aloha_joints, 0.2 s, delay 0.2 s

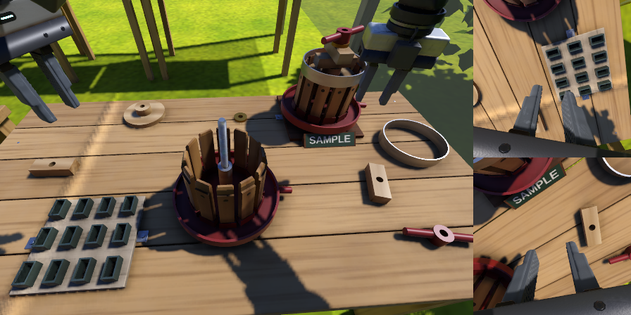R joints 107 52 -102 88 101 -93 54, 484 -296 210, -1 1 -100, -32 -95 0, 34. L joints 112 54 -88 112 -70 103 -59, 380 219 287, 0 0 -100, -87 50 0, 25. Torso joints 417. Base. Head -3 49. Camera 118 -5 467, 65 -4 -76, -6 -100 0
[1.950, 0.949, -1.529, 1.958, -1.226, 1.805, -1.036, 0.23, 1.866, 0.914, -1.773, 1.539, 1.760, -1.617, 0.941, 0.31, 0.417, 0.000, 0.000, 0.000, -0.060, 0.857]

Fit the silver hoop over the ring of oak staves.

[1.950, 0.949, -1.529, 1.957, -1.226, 1.805, -1.036, 0.23, 1.743, 0.958, -1.832, 1.369, 1.700, -1.477, 0.568, 0.31, 0.417, 0.000, 0.000, 0.000, -0.062, 0.856]
